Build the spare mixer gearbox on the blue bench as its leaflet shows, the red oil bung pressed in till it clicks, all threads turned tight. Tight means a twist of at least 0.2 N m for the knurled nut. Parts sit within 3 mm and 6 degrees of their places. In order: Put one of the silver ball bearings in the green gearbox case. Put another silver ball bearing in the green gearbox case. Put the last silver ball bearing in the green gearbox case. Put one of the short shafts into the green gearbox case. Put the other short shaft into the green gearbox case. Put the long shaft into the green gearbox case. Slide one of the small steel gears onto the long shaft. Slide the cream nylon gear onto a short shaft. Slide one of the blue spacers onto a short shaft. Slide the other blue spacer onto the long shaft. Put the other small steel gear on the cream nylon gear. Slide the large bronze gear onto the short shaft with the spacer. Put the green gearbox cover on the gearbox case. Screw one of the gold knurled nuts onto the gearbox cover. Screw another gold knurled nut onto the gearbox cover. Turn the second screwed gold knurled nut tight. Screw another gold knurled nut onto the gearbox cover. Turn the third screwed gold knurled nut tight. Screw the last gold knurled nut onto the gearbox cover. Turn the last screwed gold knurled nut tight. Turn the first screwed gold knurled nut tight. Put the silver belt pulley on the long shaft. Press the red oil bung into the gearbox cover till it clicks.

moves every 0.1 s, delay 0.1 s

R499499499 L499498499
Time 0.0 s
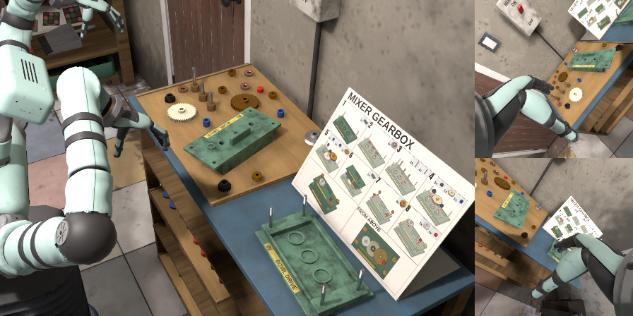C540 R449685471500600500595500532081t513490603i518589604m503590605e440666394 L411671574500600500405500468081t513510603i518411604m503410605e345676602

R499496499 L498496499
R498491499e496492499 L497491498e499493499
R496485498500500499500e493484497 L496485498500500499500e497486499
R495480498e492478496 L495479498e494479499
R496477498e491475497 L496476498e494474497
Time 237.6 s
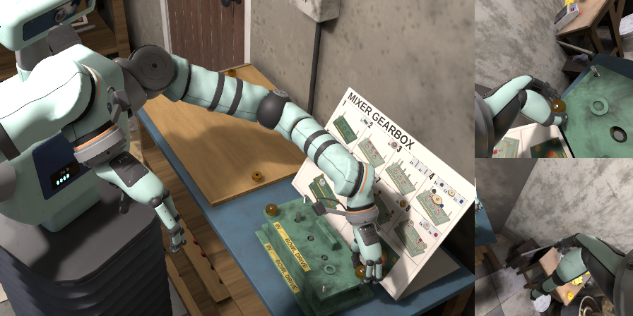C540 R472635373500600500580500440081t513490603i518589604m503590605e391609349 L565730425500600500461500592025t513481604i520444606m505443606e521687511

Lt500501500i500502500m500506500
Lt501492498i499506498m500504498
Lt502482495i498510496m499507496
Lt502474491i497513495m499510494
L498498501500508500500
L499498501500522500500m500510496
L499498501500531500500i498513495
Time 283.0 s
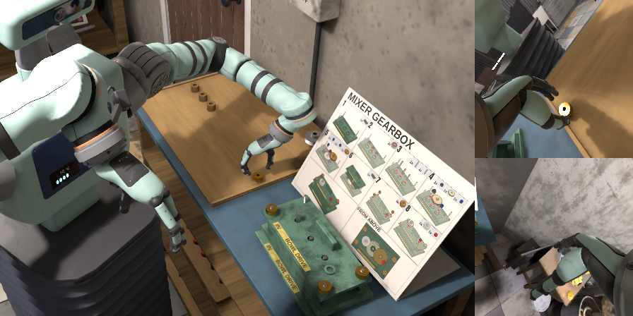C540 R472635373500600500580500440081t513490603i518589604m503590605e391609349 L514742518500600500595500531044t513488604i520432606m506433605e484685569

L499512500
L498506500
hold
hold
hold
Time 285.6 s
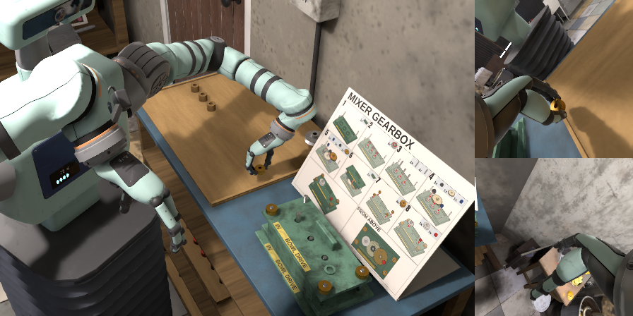C540 R472635373500600500580500440081t513490603i518589604m503590605e391609349 L515738517500600500588500548020t513477604i520446605m506444605e483685570

L506484490500482500500t501488497i500505499m499506498
L506484489500482500500t501487497m499507498e498500501
L507485488500482500500t501486496i499506498
L507487488500482500500t501487496
L507487488500482499500
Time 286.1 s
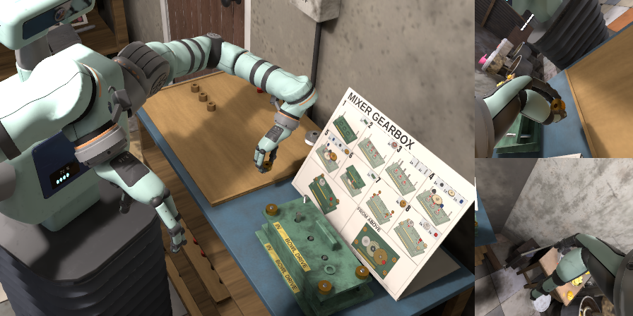C540 R472635373500600500580500440081t513490603i518589604m503590605e391609349 L520731511499600500566500575019t513477604i520446605m505444605e482683572

L507487487500483499500
L508487487499483500500
L508488487499482500500
L508489486500482499500
L508489486500482500500
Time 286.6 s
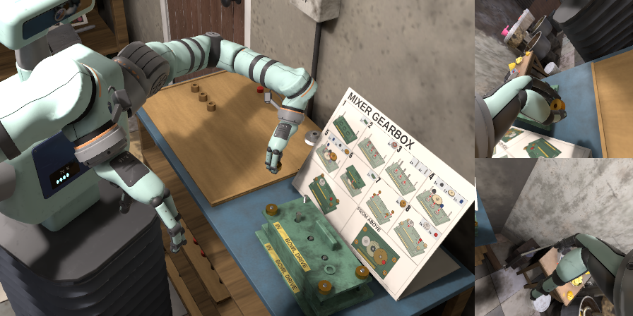C540 R472635373500600500580500440081t513490603i518589604m503590605e391609349 L525725504500600500537500593019t513477604i520446605m505444605e482682572

L508488486499482500500
L508488486499482499500e502502498
L508489486500482499500e503502498
L508490486500482500500
L508490486499482500500
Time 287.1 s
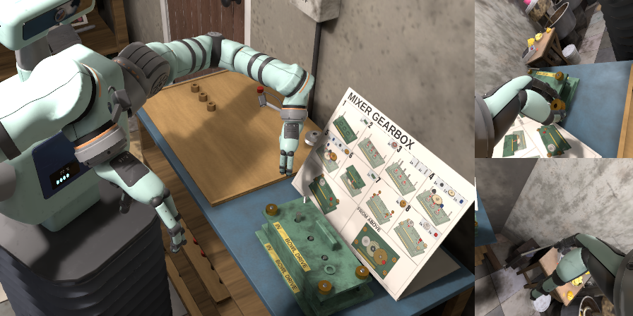C540 R472635373500600500580500440081t513490603i518589604m503590605e391609349 L530719496500600501502499600019t513477604i520446605m505444605e483682571

L509489486499482499500
L509490486500482499500
L508491486500483500500
L508491485500483500500t500488496m500508497
L509493485500482499500
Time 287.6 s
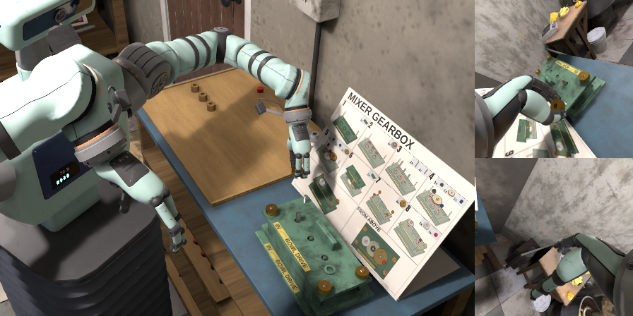C540 R472635373500600500580500440081t513490603i518589604m503590605e391609350 L536715488499600500469499595019t513477604i520446605m505444605e488678570

L509495485500482499500
L508498485500483499500e512498492
L506505489499486499500
L503510494499489500500
L500507498500494500500
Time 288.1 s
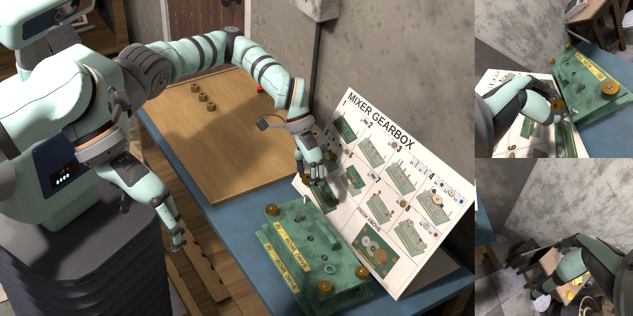C540 R472635373500600500580500440081t513490603i518589604m503590605e391609349 L541716481500600500441500581019t513477604i520446605m505445605e494675566

L499501500
hold
hold
L498508499
L497516497
L497513498
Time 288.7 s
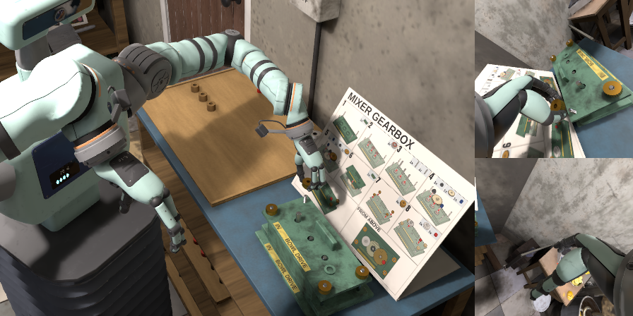C540 R472635373500600500580500440081t513490603i518589604m503590605e391609349 L541719480500600500439500579019t513477604i520446605m505445605e495678565

L498507500
L498504500
L498503500
L499502500
L499502500
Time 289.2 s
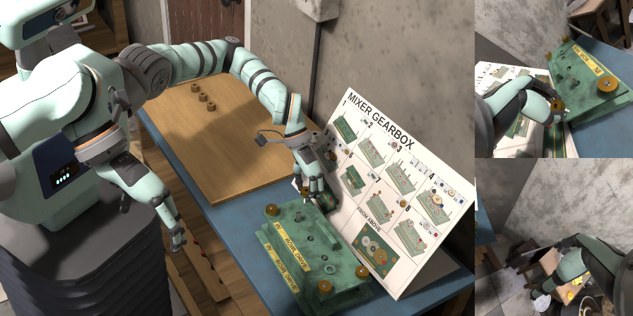C540 R472635373500600500580500440081t513490603i518589604m503590605e391609349 L541725480500600500439500579019t513477604i520446605m505445605e494682564

hold
hold
hold
hold
L499502500
L499505500
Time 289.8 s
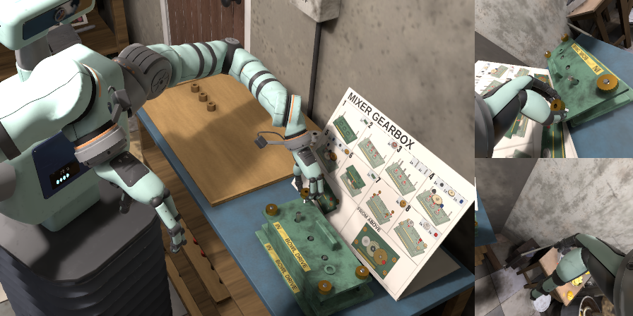C540 R472635373500600500580500440081t513490603i518589604m503590605e391609349 L541726480500600500439500579019t513477604i520446605m505445605e494682564

L498506500
L499506500
L499503500
hold
hold
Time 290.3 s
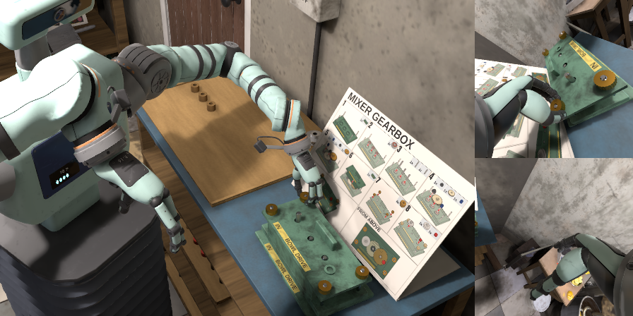C540 R472635373500600500580500440081t513490603i518589604m503590605e391609349 L541729480500600500439500579019t513477604i520446605m505445605e493685564

hold
Lt500493499i500502500m500503499
L499499501t500499500i500500501m500501500
Lt500501500i500499500m500499500
L499499500t500502500i500499500m500498500
Lt500502500i500498500m500498500
L499499501t500502500i500497500m500497500
L496498505t500507500i500492500m500493500
L492497508t500505500
L490497504t500504500i500494500m500495500
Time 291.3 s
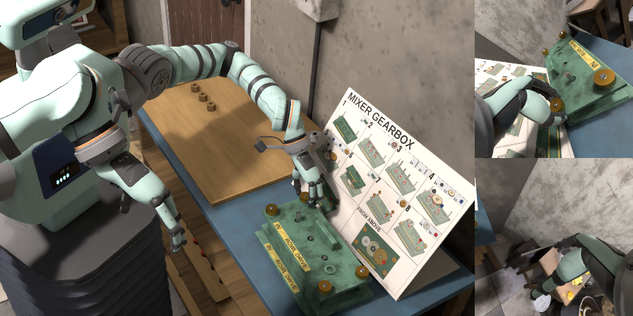C540 R472635373500600500580500440081t513490603i518589604m503590605e391609349 L540729481500600500439500579029t513482604i520441605m505440605e492684564

L489497498i500498500
L487498497
L486499499m501504499
L487498503m501506499
L489498507m500508499e492501505
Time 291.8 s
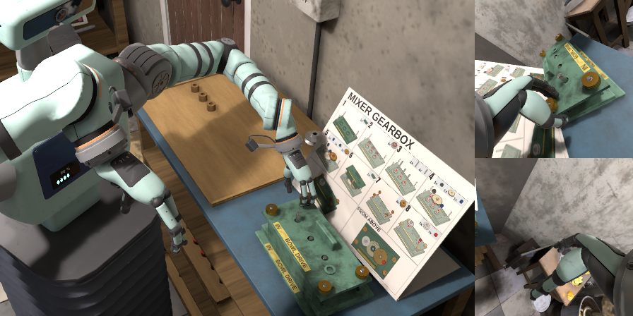C540 R473635373500600500580500440081t513490603i518589604m503590605e391609349 L535729481500600500439500579041t513486604i520435606m505430606e490684566

L492499510m499509498
L497499512m499510498
L503499513m498510498
L508499513
L511500511m498504499
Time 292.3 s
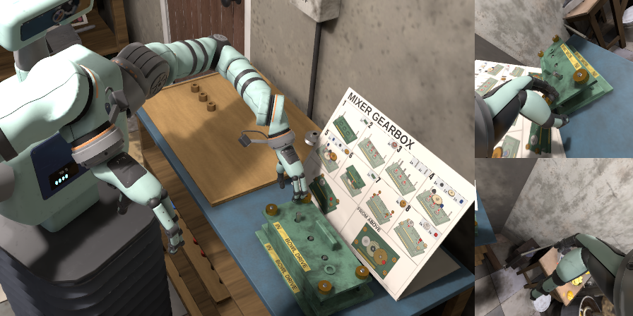C540 R472635373500600500580500440081t513490603i518589604m503590605e391609349 L532728485500600500439500579037t513486604i520435606m508437604e485683570

L511501509m498499501
L512501507m498497502
L513501505i499497500m499496502
L513501502i499493500m499496501
L513501497i499491501m501496500
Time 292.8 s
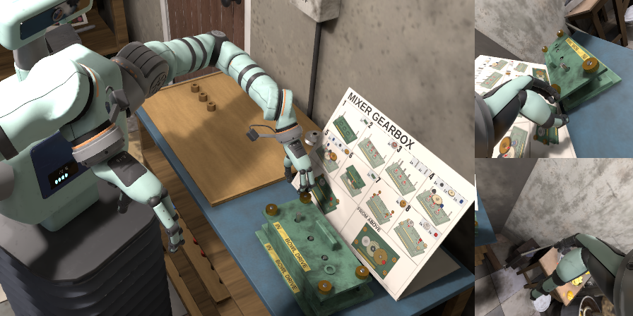C540 R472635373500600500580500441081t513490603i518589604m503590605e391609349 L537728490500600500439500579032t513486604i520442605m504439605e485681570

L510501492i500488501
L506500488i501485502
L501499486i502484502
L496498485i502487501
L491498487
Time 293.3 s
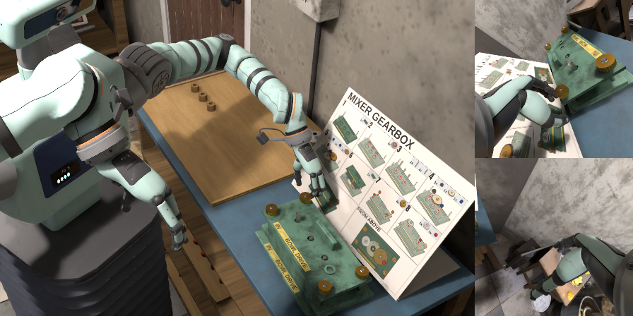C540 R473635373500600500580500440081t513490603i518589604m503590605e391609349 L542729487500600500438500579039t513486604i518433606m505435605e490682567

L489497492i501502500
L489498494i500507499
L489499494i500507499
L488499496i500505500
L486499499m501505500
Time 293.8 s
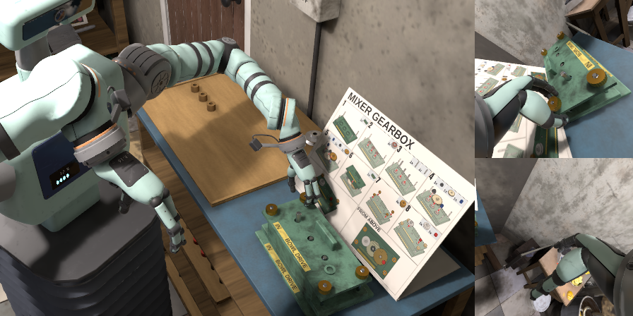C540 R472635373500600500580500440081t513490603i518589604m503590605e391609349 L538729481500600500438500579041t513486604i520433605m505432605e491683566

L486499503
L488498507m500508499
L493498511m500509499
L498499513m499510498
L503500513m498509498
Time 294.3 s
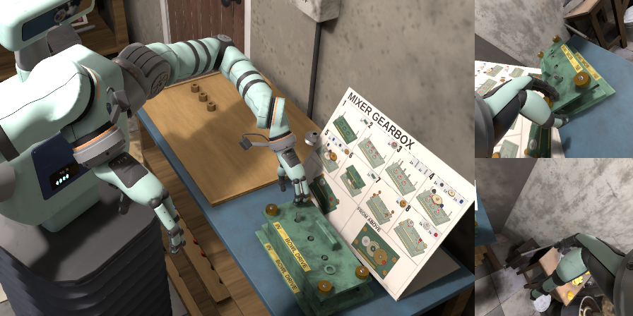C540 R472635373500600500580500440081t513490603i518589604m503590605e391609349 L532729483500600500439500579040t513486604i520436605m507432606e487682569

L507500512m498506499
L511500511e497500502
L512501509m499498501
L511501507m499495501
L512501506i499496500m499495501
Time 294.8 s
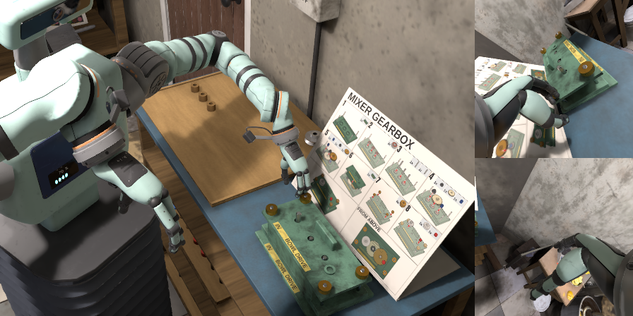C540 R472635373500600500580500440081t513490603i518589604m503590605e391609349 L535728488500600500439500579033t513486604i521439605m506442604e485681571

L514501502i499493500m499495501
L514501497i499491501
L511501492i500488501m501498500
L506500489i501485502m501499500
L500499486i502484501
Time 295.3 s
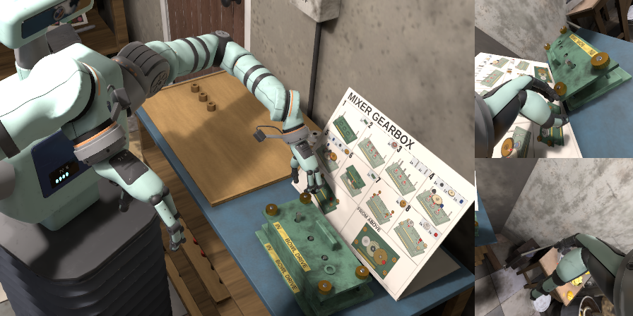C540 R472635374500600500580500441081t513490603i518589604m503590605e391609349 L541729489500600500439500579034t513486604i518444604m505436605e488680569

L496498486i502488501
L491498488
L489498492i501502500
L494498497i500507500
L497498499i500507500
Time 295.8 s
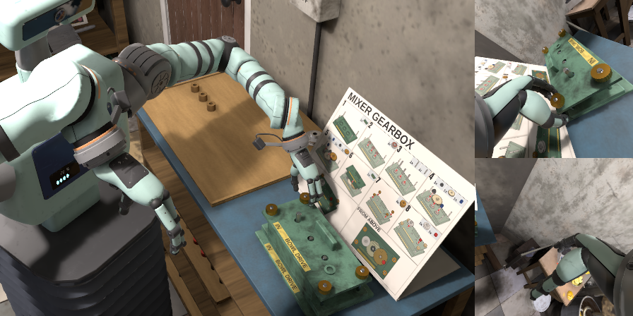C540 R472635372500600500580500440081t513490603i518589604m503590605e391609349 L540729483500600501439500579042t513486604i520428606m505434605e491682566

Li500505500
Li500504500m501503500
Li500505499
L494498497
L490499495i499505499m500504499
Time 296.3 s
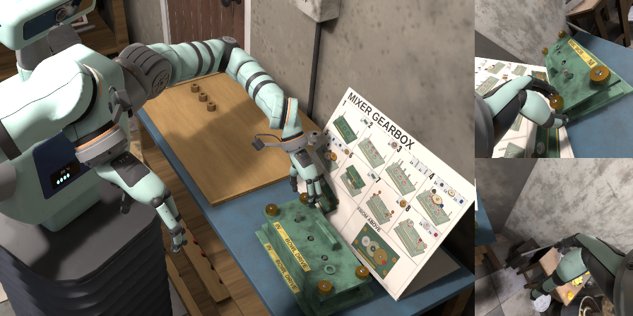C540 R473635373500600500580500440081t513490603i518589604m503590605e391609349 L539729482500600500438500579040t513486604i520433606m505434606e491682566

L488499497
L486499499i500500501
L487499503i500498500m500507498
L489499506i500498500m500508498
L492499510m500509498
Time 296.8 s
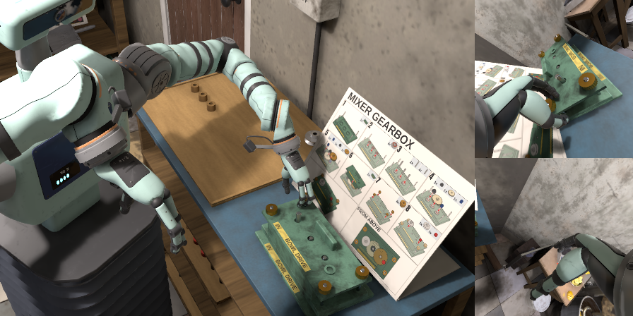C540 R472635373500600500580500440081t513490603i518589604m503590605e391609349 L534729481500600500439500579040t513486604i520437605m506431606e490683567

L496498513m499509498
L502499513
L506500512
L509500511m498502500
L511501509m499498501
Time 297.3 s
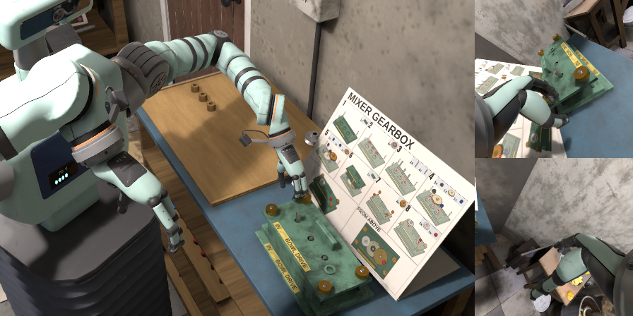C540 R472635373500600500580500440081t513490603i518589604m503590605e391609349 L532729486500600500439500579035t513486604i520436605m506442603e486680570

L511501508m499496502
L512501507i500497501m499494503
L514501504i499495501m499494502
L514501500i499492501m499495501
L513501496i499489501m500498500e508506493
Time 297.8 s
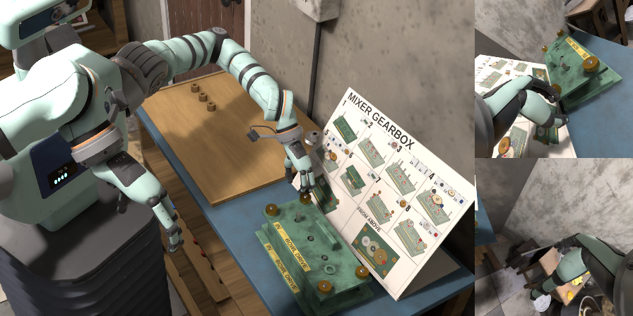C540 R471635373500600500580500440081t513490603i518589604m503590605e391609349 L537729489500600500439500579033t513486604i520443604m505437605e486679570

L511501492i500486502m501499500
L511501493i501483502
L510501494i502480502
L504499488i502483500
L497497482i501501500
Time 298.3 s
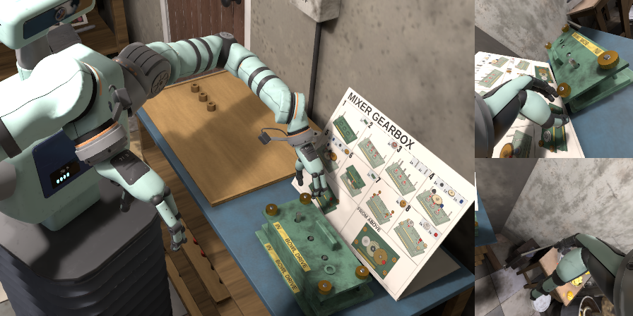C540 R473635373500600500580500440081t513490603i518589604m503590605e391609349 L544730487500600500439500579040t513486604i519431606m505435606e490681567

L491498483i500507500
L489500488i500508500
L492499494i500505500
hold
hold
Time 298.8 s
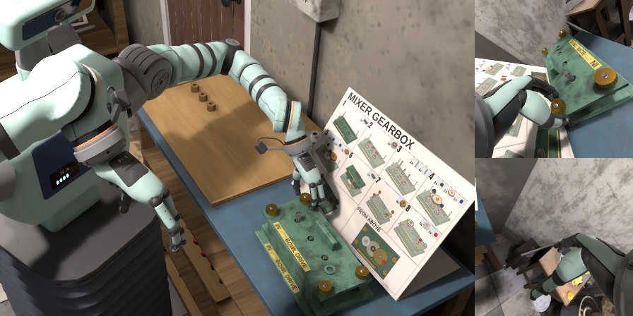C540 R472635373500600500580500440081t513490603i518589604m503590605e391609349 L541730480500600500439500579039t513486604i520434605m505435606e493683564

hold
Lt500496500i500506500m500505500
L499499500
Lt500496500i500506500m500506500
Lt500496500i500506500m500506500
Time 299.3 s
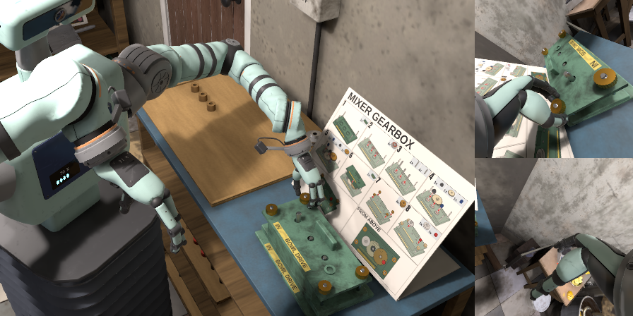C540 R472635373500600500580500440081t513490603i518589604m503590605e391609349 L541730480500600500439500579032t513484604i520440606m505439606e493683564

Lt500496500i500506500m500506500
Lt500496500i500506500m500506500
Lt500501500m500506500
Lt500496499i499504499m500503499
Lt501486496i498507497m500506496
Lt502477493i498511496m499509495
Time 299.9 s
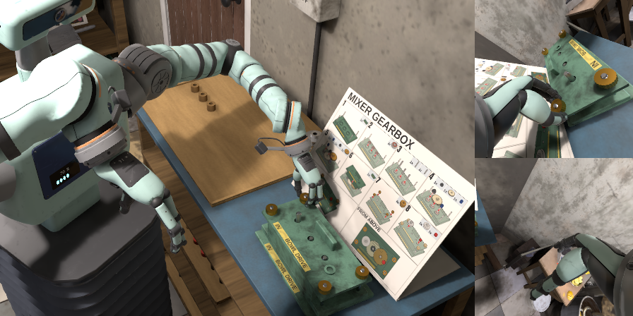C540 R472635373500600500580500440081t513490603i518589604m503590605e391609349 L541730480500600500439500579022t513481604i520447606m505446606e494683564

L498498501500508500500t502476492i498512496m499510495
L498498500500522500500m500511496
L499498500500531500500t500480494m500510496e506497496
L499498500500534500500t500478492i498513495m500511495
L498498500500534500500t499480494i498512496m500510496
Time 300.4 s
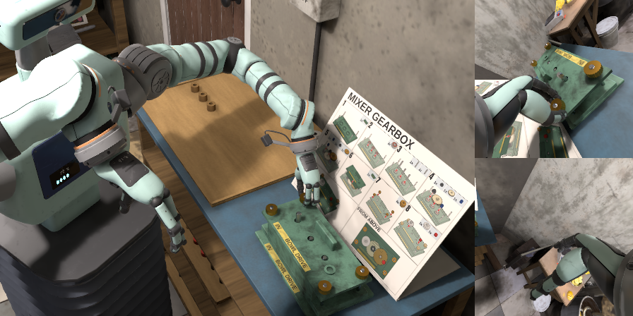C540 R472635373500600500580500440081t513490603i518589604m503590605e391609349 L541730480500600501469499595019t514478604i520447606m505446605e495681563

L499498500500534500500t500478492i498513495m500511495
L499498500500534500500
L499498501500534500500t499477492
L498498501500534500500
L498498500500535500500
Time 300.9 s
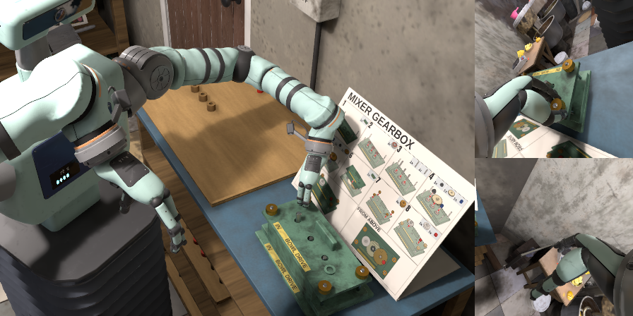C540 R472635373500600500580500440081t513490603i518589604m503590605e391609349 L541730480500600500533500594019t515478604i519446605m505446605e502683556

L498498500500535500500
L498498501501534500500
L498497501501526500500
L497497502500513500500t496478492i499515495m500509496
hold
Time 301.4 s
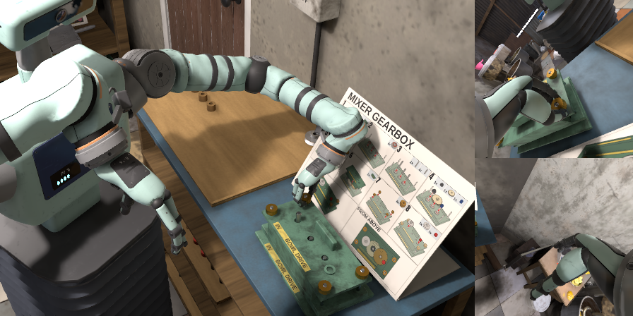C540 R473635372500600500580500440081t513490603i518589604m503590605e391609349 L541730479500600500578500562018t517478604i519445606m505449604e511684544

hold
Lt496483495i499511497m500506498
Lt498494499i499504499m500502499
L498498501t501501500i499499500m500500499
L498498501t501501500i499498500m501499499
Lt500502500i499498500m501499500
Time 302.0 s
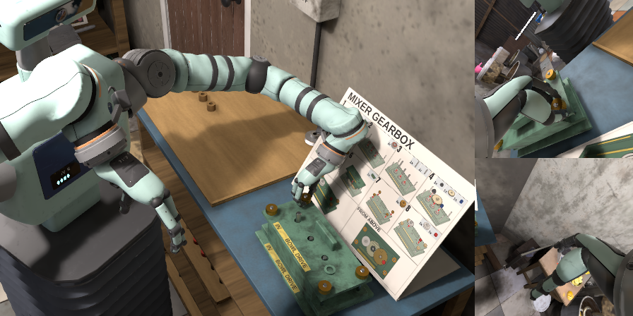C540 R472635373500600500580500440081t513490603i518589604m503590605e390609349 L541730480500600500579501561020t517479604i520445606m504447605e511684544

Lt500502500i499498500m501498500
Lt499505500i500494500m500494500
Lt497507500i500492500m500489500
Lt497505500m500490500
Lt497502500m500495500
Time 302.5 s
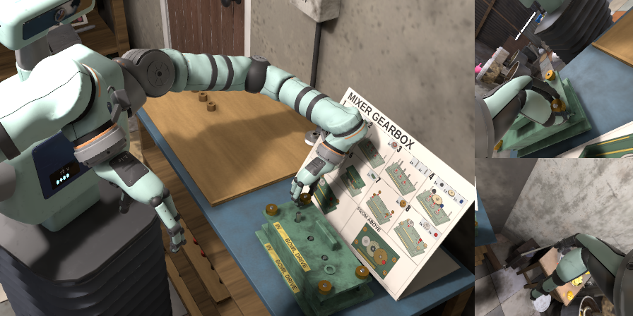C540 R472635373500600500580500440081t513490603i518589604m503590605e391609349 L541730480500600500579500561033t516484604i520438606m505440605e511684544

Lt498500500i500499499
Lm500501500
L498498500500497500500t499500500
L498498500500485500500
L499498500500473500500e487504517
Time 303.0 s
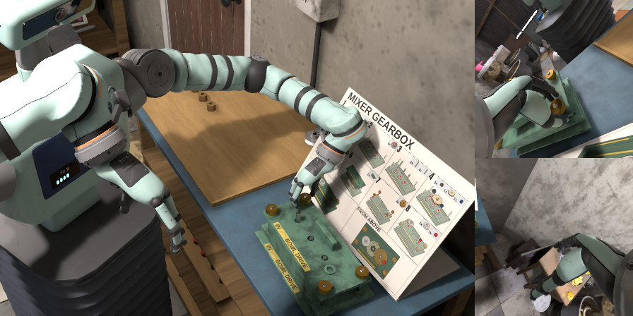C540 R472635373500600500580500440081t513490603i518589604m503590605e391609349 L541730480499600500576501565039t513486604i520435605m505435605e511684544

L499498500500467500500
L499499500500466499500
L499499500500466499500
L499498500500466500500
L499498500500466500500
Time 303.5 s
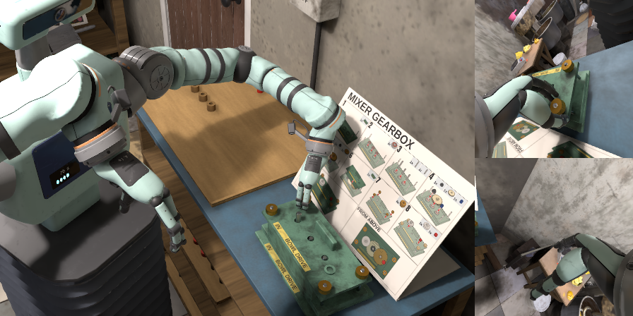C540 R472635373500600500580500440081t513490603i518589604m503590605e391609349 L541730480500600501523499597039t513486604i520435605m505435605e502683555

L498499500499469500500e486497515
L498498499499481499500
hold
hold
hold
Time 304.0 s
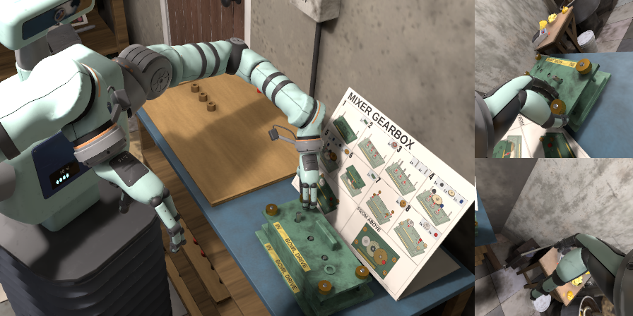C540 R472635373500600500580500440081t513490603i518589604m503590605e391609349 L541730480500600500486500599039t513486604i520435605m505435605e497681562

Lt500495500i500504500m500505500
hold
Lt500495500i500504500m500505500
Lt500496500i500504500m500505500
Lt500496500m500505500
Lt500496500i500504500m500505500
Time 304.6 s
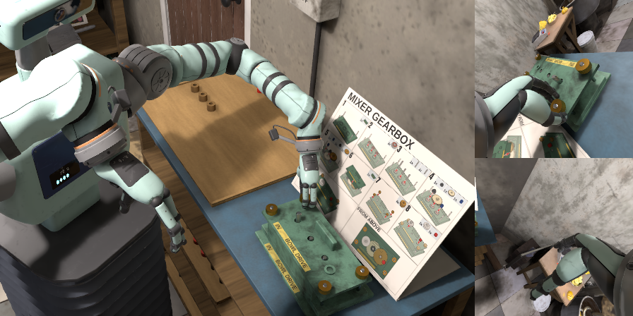C540 R472635373500600500580500440081t513490603i518589604m503590605e391609349 L541730480500600500486500599028t513481604i519440605m505441605e497681562

Lt500501500i500504500m500505500
Lm501500500
Li500504501
hold
Li500505500
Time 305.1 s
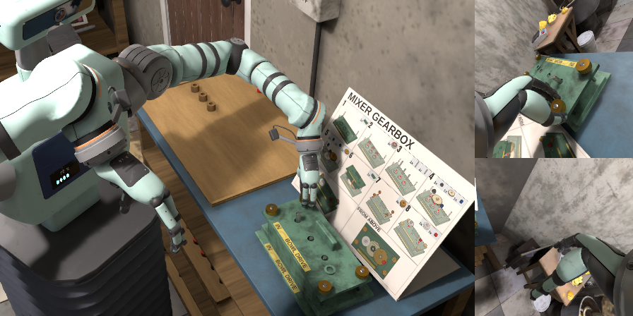C540 R472635373500600500580500440081t513490603i518589604m503590605e391609349 L541730480500600500487500599024t513481605i520445605m506444605e497681562

Lt500493499i500503499m499503499
Lt501484496i499507497m499508497
Lt502476493i498511496m499511496
L499498501500508500500t502479493
L499498501500521500500t502484495i499508497m500507497
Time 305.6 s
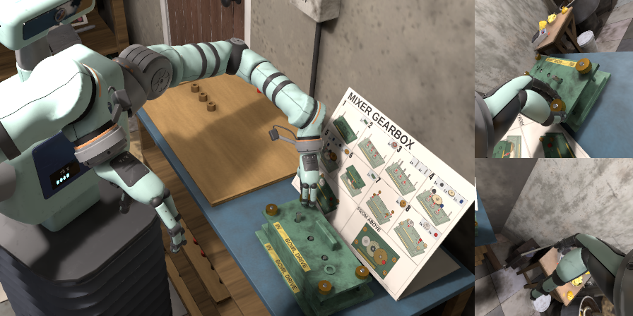C540 R472635373500600500580500440081t513490603i518589604m503590605e391609349 L541730480500600500488500599020t513478604i519446605m505446605e497681562

L498499500500531500500t501484495i499510496
L498498500500534500500t499486496
L498498501500534500500t497485496
L498498501501534500500t495482495i499510497m500509497
L499498500501534500500t494481493i499511496m500510496
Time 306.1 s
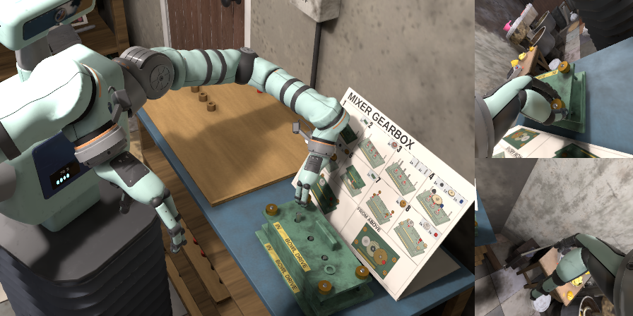C540 R472635373500600500580500440081t513490603i518589604m503590605e391609349 L540730480500600500545500589017t518476604i520447605m505446604e504684554

L500498500500534500500t493481493
L500498500500526500500t491481493
L500498500501513500500t489482493i498510497m501510496
Lt486483494
hold
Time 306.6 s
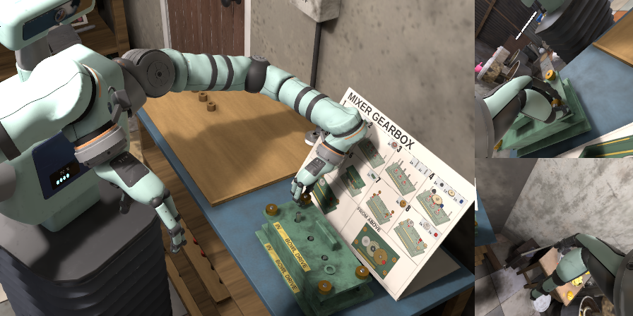C540 R472635373500600500580500440081t513490603i518589604m503590605e391609349 L540730480499600500579501561014t522474603i521448605m504447604e511684544

Lt485483493m501509496
Lt495492498i499505499m500505498
L500497500t501500500i500499500m500501500
Lt501501500m499500500
Lt501502500i500497500m499500499
